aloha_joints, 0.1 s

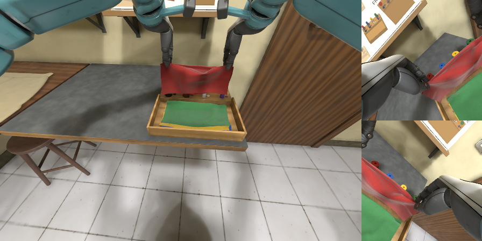R joints 126 27 -75 88 67 -91 58, 672 -116 193, 7 0 -100, 100 -1 7, 0, tips 16 40 124, 21 53 125, 4 52 124. L joints 133 22 -86 84 73 -84 62, 673 79 195, 6 0 -100, -100 1 -6, 0, tips 16 -40 124, 21 -54 125, 5 -53 124. Torso joints 84. Base. Head 4 46. Camera 260 6 352, 69 5 -72, 7 -100 0
[2.328, 0.387, -1.505, 1.470, 1.278, -1.475, 1.083, 0.00, 0.016, -0.040, 0.124, 0.021, -0.054, 0.125, 0.005, -0.053, 0.124, 2.196, 0.471, -1.317, 1.537, 1.161, -1.588, 1.019, 0.00, 0.016, 0.040, 0.124, 0.021, 0.053, 0.125, 0.004, 0.052, 0.124, 0.084, 0.000, 0.000, 0.000, 0.071, 0.804]

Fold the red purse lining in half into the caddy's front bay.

[2.308, 0.343, -1.508, 1.395, 1.296, -1.478, 1.049, 0.00, 0.017, -0.042, 0.123, 0.021, -0.052, 0.124, 0.005, -0.053, 0.124, 2.177, 0.475, -1.320, 1.514, 1.171, -1.583, 0.993, 0.00, 0.017, 0.042, 0.124, 0.021, 0.052, 0.125, 0.004, 0.052, 0.124, 0.084, 0.000, 0.000, 0.000, 0.070, 0.804]
